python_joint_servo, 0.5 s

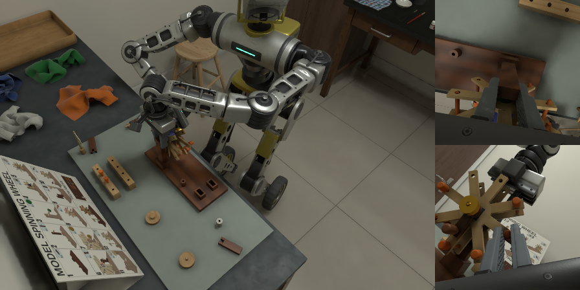R joints 59 46 -114 120 -81 -85 -113, 422 -104 129, 82 31 49, -16 -68 71, 11. L joints 94 -2 -80 60 87 -99 50, 500 -51 145, 3 -1 -100, -22 -98 0, 25. Torso joints 305. Base. Camera 944 473 938, -52 -36 -77, -59 81 2
right.servo_j([1.031, 0.808, -1.981, 2.101, -1.411, -1.478, -1.970])
right.gripper.move(0.011)
left.servo_j([1.638, -0.033, -1.401, 1.055, 1.524, -1.731, 0.871])
left.gripper.move(0.025)
torso.move(0.305)
base.move(0.000, 0.000, 0.000)

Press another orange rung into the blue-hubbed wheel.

right.servo_j([1.034, 0.800, -1.998, 2.124, -1.406, -1.500, -2.000])
right.gripper.move(0.000)
left.servo_j([1.637, -0.044, -1.404, 1.046, 1.531, -1.739, 0.857])
left.gripper.move(0.000)
